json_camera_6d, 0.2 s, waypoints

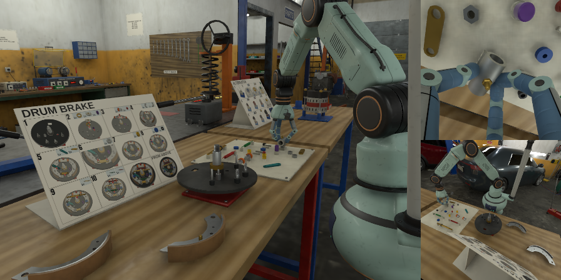R 296 -2 1243, 1 97 25, -86 -12 50, 17, tips 0 -24 145, 5 12 142, -5 12 141. Base. Camera 355, -1 -97 -25
{"arm": {"position": [0.296, -0.002, 1.243], "rotation": [-0.510, 0.225, -0.830, -0.860, -0.119, 0.496], "gripper": 0.017, "thumb": [0.000, -0.024, 0.145], "index": [0.005, 0.012, 0.142], "middle": [-0.005, 0.012, 0.141]}, "base": [0.000, 0.000, 0.000]}

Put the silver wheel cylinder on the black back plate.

{"arm": {"position": [0.296, -0.019, 1.239], "rotation": [-0.510, 0.225, -0.830, -0.860, -0.119, 0.496], "gripper": 0.032, "thumb": [0.000, 0.014, 0.120], "index": [-0.024, -0.015, 0.107], "middle": [0.023, -0.014, 0.107]}, "base": [0.000, 0.000, 0.000]}
